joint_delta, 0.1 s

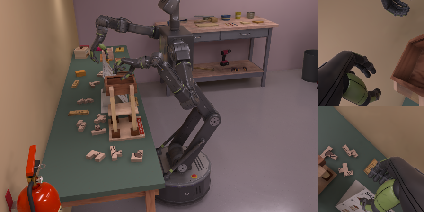R joints 105 0 -79 68 84 -96 62, 493 90 386, -32 0 -95, 94 12 -32, 46, tips 15 16 124, 21 78 125, 4 77 125, -13 78 122, -27 80 110. L joints -1 49 47 128 82 -71 -29, 411 391 387, 68 0 -73, -61 55 -57, 33, tips 15 -23 124, 24 -71 125, 6 -71 125, -10 -40 66, -21 -39 59. Torso joints 457. Base. Camera 462 1921 952, -15 -88 -44, -98 18 -3

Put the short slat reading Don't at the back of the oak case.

R488563514582495515502501t500500500i500500500m500500500r500501500l500500500 L501501498503498501503501t500500500i500499500m500500500l500500499 B500500500
